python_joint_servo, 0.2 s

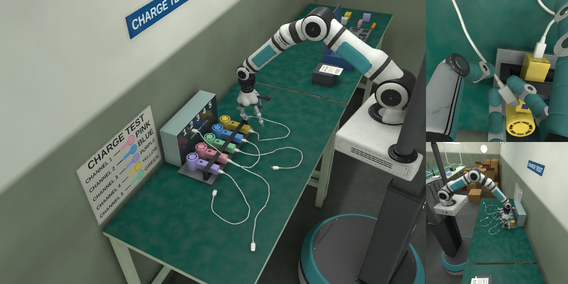R joints -7 53 84 -4 45 -44, 657 63 87, -4 -5 -100, 59 81 -6, 23, tips 0 -18 144, 93 -31 143, 14 14 145, -14 16 145, -93 -30 143. Torso joints 759. Base. Camera -248 1257 1218, 53 -54 -65, -75 -65 -7
arm.servo_j([-0.123, 0.920, 1.470, -0.063, 0.793, -0.771])
arm.gripper.move(0.023)
arm.move_thumb(0.000, -0.018, 0.144)
arm.move_index(0.093, -0.031, 0.143)
arm.move_middle(0.014, 0.014, 0.145)
arm.move_ring(-0.014, 0.016, 0.145)
arm.move_little(-0.093, -0.030, 0.143)
torso.move(0.759)
base.move(0.000, 0.000, 0.000)

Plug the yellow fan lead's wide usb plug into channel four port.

arm.servo_j([-0.124, 0.909, 1.474, -0.062, 0.801, -0.771])
arm.gripper.move(0.020)
arm.move_middle(0.011, 0.014, 0.145)
arm.move_ring(-0.011, 0.015, 0.144)
